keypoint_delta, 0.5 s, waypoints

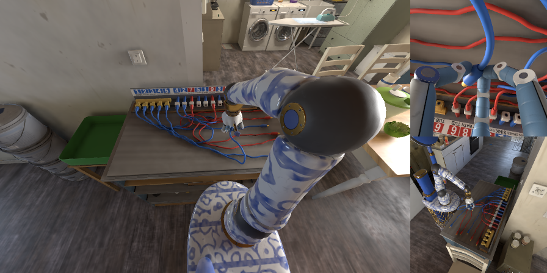R 131 532 452, 12 97 20, -92 3 38, 10, tips 0 -18 145, 9 8 142, -1 9 140. Base. Head -4 53. Camera 650, 0 80 60, 100 0 0

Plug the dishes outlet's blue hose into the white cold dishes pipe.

R384498559508500525439501494t500540469i464475458m531474458 B500500500
